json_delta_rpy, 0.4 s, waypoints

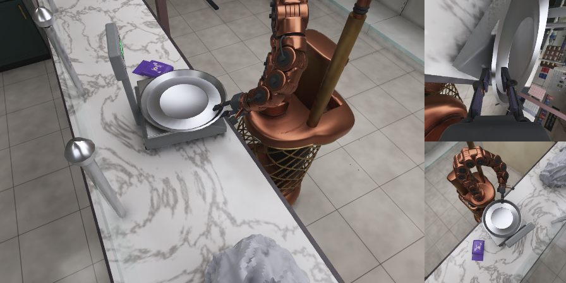R 370 71 1066, 49 -59 -65, 40 -51 76, 24. Camera 732 736 1891, -26 -53 -80, -89 45 0

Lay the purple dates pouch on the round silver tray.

{"arm": {"position": {"x": -25.2, "y": 27.7, "z": 44.9}, "rotation": {"roll": 0.5, "pitch": -0.2, "yaw": -0.4}}}
